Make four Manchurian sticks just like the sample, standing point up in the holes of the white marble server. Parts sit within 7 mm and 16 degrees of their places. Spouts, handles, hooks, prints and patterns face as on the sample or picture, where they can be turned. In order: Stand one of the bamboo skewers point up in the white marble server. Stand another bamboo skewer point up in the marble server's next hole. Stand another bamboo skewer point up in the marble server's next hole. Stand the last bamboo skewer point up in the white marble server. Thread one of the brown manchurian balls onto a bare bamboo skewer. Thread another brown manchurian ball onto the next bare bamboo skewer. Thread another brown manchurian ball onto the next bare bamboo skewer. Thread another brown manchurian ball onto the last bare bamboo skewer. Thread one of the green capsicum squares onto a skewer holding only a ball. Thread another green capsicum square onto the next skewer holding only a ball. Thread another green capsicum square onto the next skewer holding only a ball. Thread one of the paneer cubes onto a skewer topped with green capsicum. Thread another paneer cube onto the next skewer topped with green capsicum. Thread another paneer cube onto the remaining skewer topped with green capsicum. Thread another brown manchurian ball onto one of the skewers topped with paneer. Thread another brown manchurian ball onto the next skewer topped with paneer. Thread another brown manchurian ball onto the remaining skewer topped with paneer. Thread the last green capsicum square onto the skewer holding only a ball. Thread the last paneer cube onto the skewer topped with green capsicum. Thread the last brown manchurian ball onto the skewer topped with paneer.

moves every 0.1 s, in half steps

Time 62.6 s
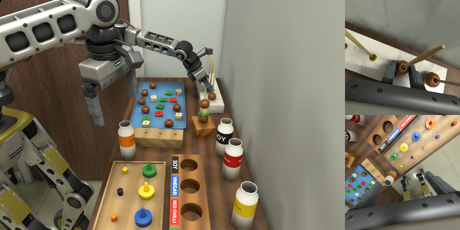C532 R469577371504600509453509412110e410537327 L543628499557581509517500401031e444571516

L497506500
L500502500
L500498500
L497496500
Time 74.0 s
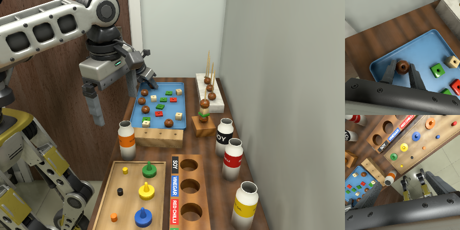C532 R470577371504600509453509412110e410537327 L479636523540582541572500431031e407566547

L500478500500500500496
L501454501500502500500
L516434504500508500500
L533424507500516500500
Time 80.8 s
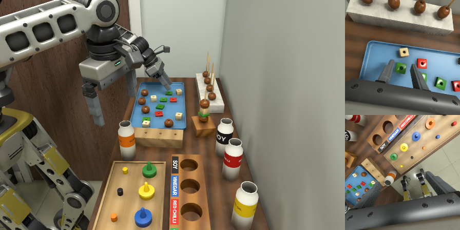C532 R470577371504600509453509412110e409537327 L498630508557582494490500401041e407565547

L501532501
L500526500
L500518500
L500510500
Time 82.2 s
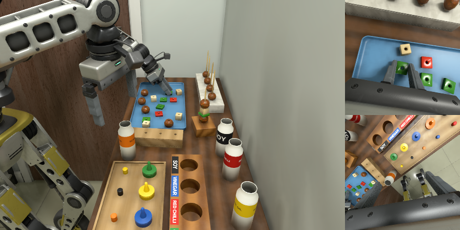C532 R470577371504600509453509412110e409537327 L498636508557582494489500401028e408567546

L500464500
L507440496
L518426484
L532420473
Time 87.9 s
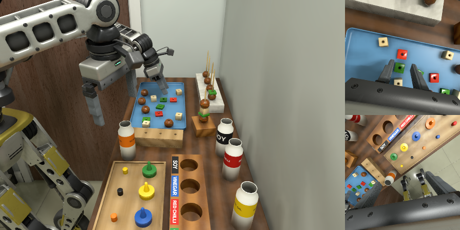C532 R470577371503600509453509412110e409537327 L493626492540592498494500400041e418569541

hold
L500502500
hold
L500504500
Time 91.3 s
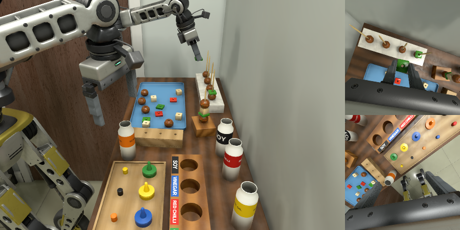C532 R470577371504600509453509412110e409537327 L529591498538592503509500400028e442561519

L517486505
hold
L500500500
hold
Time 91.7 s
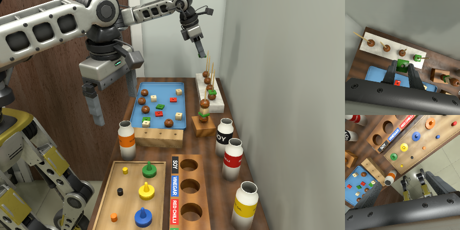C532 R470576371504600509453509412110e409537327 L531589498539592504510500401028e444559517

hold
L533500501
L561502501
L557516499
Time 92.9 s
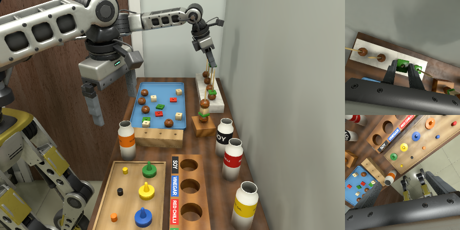C532 R469576371504600509453509412110e409537327 L542600498540592504510500400028e450562506

L496554504
L496556501
L497558503
L499558501
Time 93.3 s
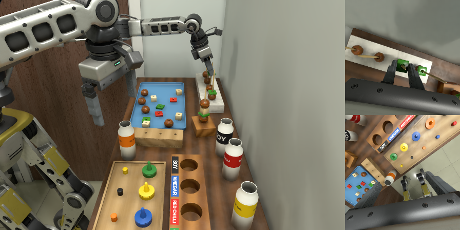C532 R469576371504600509453509412110e409537327 L542610499540592504510500400028e449566508

L499558501
L499558501
L499554501
L499538501
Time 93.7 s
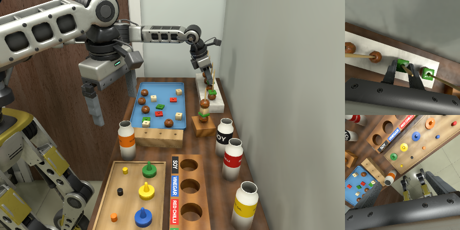C532 R469576371504600509453509412110e409537327 L542620499540592504510500400028e449571507

hold
L499512501
hold
L499508501499500501513
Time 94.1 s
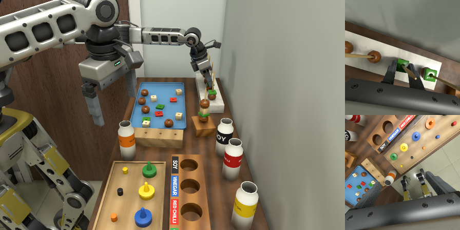C532 R469576371504600509453509412110e409537327 L542621499539592504510500401028e449571507

L499506501
L497500500
L479490496
L456490494501500499500
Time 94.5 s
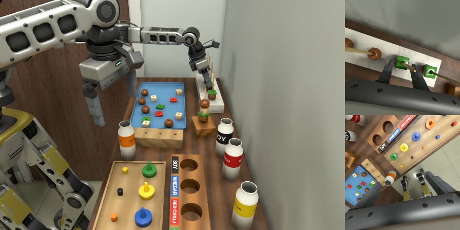C532 R470577371503600509453509412110e409537327 L538621498539592503510499401041e447571510

L438498487501508496500
L426502476501516493500
L416506466500522492500
L407512458498524490500
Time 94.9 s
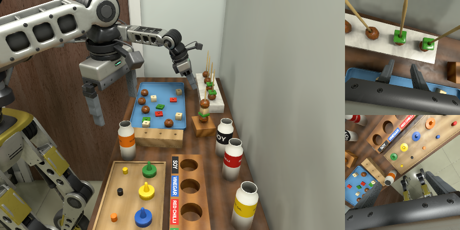C532 R470577371503600509453509412110e409537327 L522621493545589499498500400041e436573527

L406514453497526489500
L407514452497526489500
L409514453497526489500
L409514453497526489500
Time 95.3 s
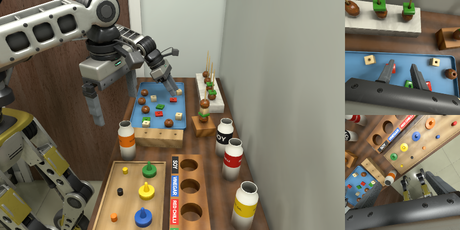C532 R470577371503600509453509412110e409537327 L501624483552585489479500402041e423572538

L419512457497522492500
L433510466498518493500
L460508478499512496500
L486504492
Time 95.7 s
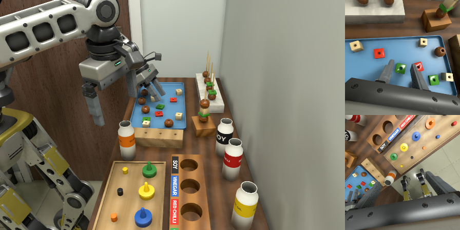C532 R469576371503600509453509412110e409537327 L489626477554582482468500405041e415570543

hold
hold
L503518500
L503534500500502500500
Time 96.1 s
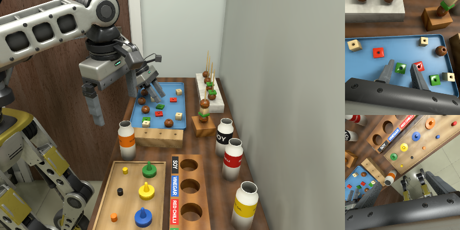C532 R469576371504600509453509412110e409537327 L489629476554582481467500405041e415570543

L501538501
L500532500
L500526500
L500520500
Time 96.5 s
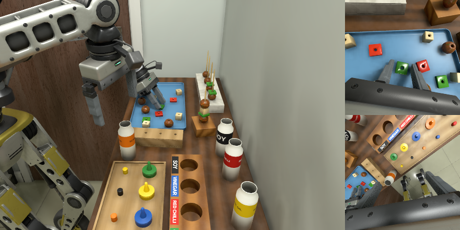C532 R470577371504600509453509412110e409537327 L490635477554582481467500406041e416572542

hold
hold
hold
L500500500500500500484
hold
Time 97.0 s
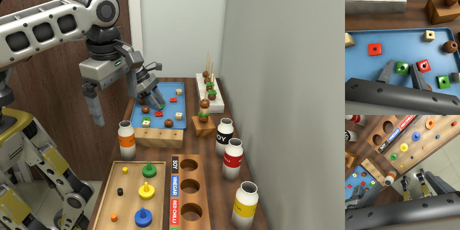C532 R470577371504600509453509412110e409537327 L490636477554582481467500406029e416573542

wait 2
L500500500500500500496
hold
L500488500
L500464500
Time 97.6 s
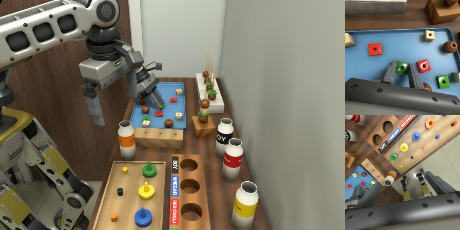C532 R470577371503600509453509412110e409537327 L490635477554582481467500406028e416572542

L507440507
L520426520
L534424533
L549430545
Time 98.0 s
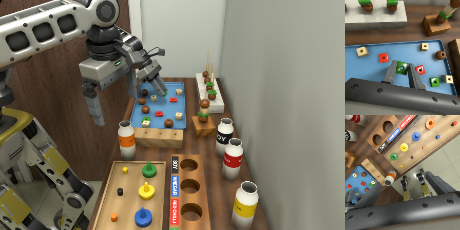C532 R470577371504600509453509412110e409537327 L494620481554582481467500406028e415569543

L559438554500498500500
L563446558500492500500e513488496
L563450561500484500500
L563450561501478499500
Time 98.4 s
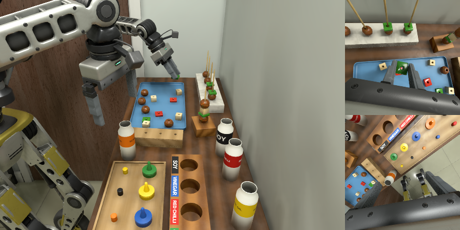C532 R470576371504600509453509412110e409537327 L507608493555582484473499404028e417566542

L565452560501472499500
L566452561500470500500
L565452563500470500500
L563452561501472499500
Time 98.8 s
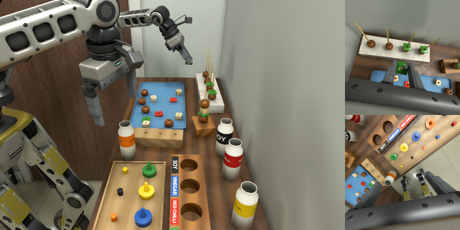C532 R470577371504600509453509412110e409537327 L521597507557582496493499400028e425566537

L557456556501474499500
L549462547501478499500
L534474533501484499500
L516488515
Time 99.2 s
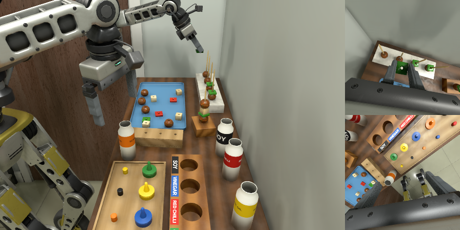C532 R470577371504600509453509412110e409537327 L532589517557582505509500400028e433564530

hold
hold
hold
L530500501
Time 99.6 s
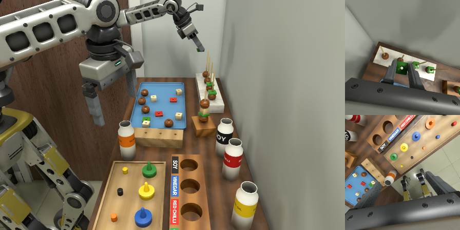C532 R470576371504600509453509412110e409537327 L533589517557582506510500401028e433564530

L558504501
L554516499
L533530501
L514530503
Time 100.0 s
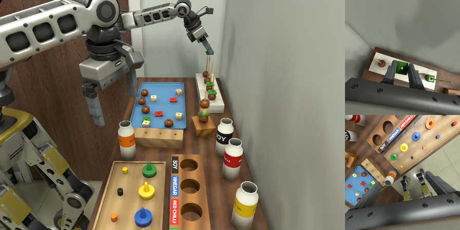C532 R470577371504600509453509412110e409537327 L542593517557582506510500401028e441564521

L504528501
L500526500
L500524500
L499532501
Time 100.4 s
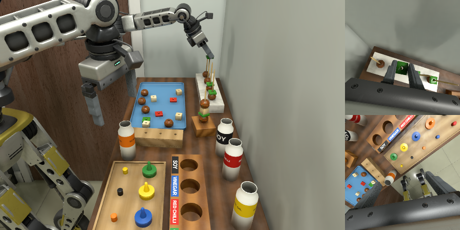C532 R469576371504600509453509412110e409537327 L543597517558581506510500401028e441566522

L500542503
L500550503
L500554503
L500556503
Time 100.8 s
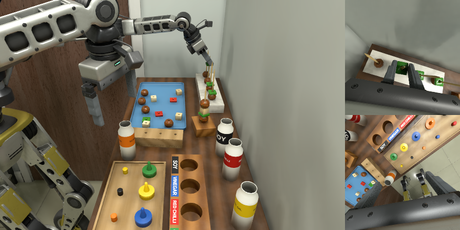C532 R469576371504600509453509412110e409537327 L543606517558581506510500401028e440569522

L500556503
L499558501
L499556501
L499556501
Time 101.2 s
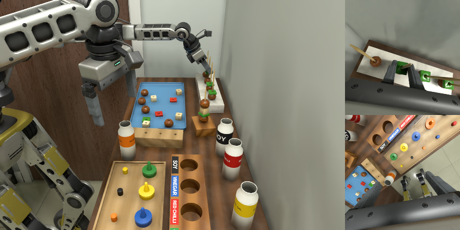C532 R469576371504600509453509412110e409537327 L543616518558581506510500401028e439573522

L499554501
L499538501
hold
hold
hold
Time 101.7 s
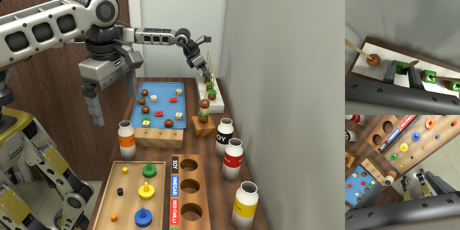C532 R469576371504600509453509412110e409537327 L543621518558581506510500401028e439575522

L500506500500500503510
L496502499500500503507
L480494497
L455492495500498500500
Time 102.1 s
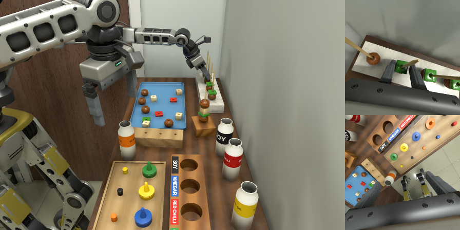C532 R470577371503600509453509412110e409537327 L541621517557582506510500401035e438575523

L428500486499492507500e456486552
L409510476497488517500
L403518468496486521500
L402526463496484521500
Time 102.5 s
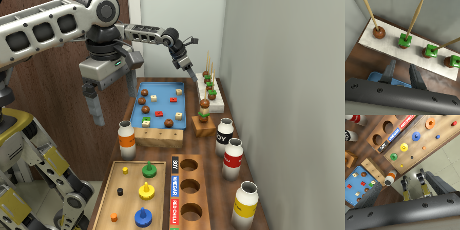C532 R470577371503600509453509412110e409537327 L523622513548587509518500402035e429572533

L413524466496486518500
L432518473496488516500
L462510485
L486504495499498504500
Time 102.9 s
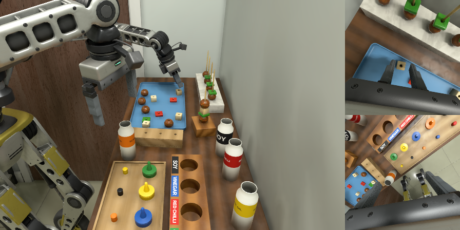C532 R470576371503600509453509412110e409537327 L508626507539592510526500403035e424572537

L497502500
hold
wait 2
L501500499
Le501482501
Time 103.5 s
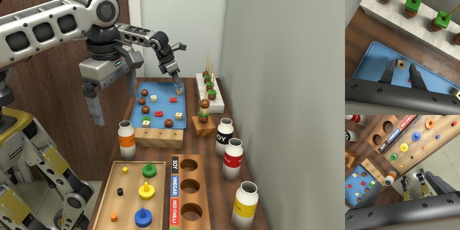C532 R470577371504600509453509412110e409537327 L508626507538592510526500404035e424572537

hold
Le501478501
Le501476501
Le501476501
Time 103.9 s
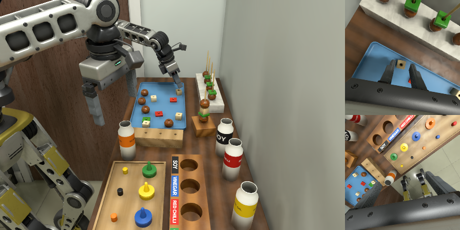C532 R470576371504600509453509412110e409537327 L508626507538592510526500403035e425567537

Le503478500
Le503478500
Re499498501 Le504478499
hold
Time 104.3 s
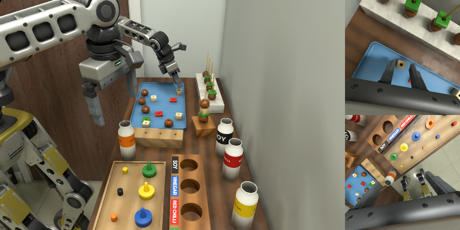C532 R469577371503600509453509412110e409537327 L508626507538592510526500404035e426562537

hold
hold
hold
L500518503500498500500
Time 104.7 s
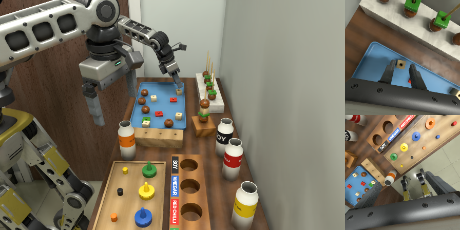C532 R470576371504600509453509412110e409537327 L508627507538592510526500404035e426562537

L499536504
L500540503e507502498
Re501504499 L500534500
L500524497
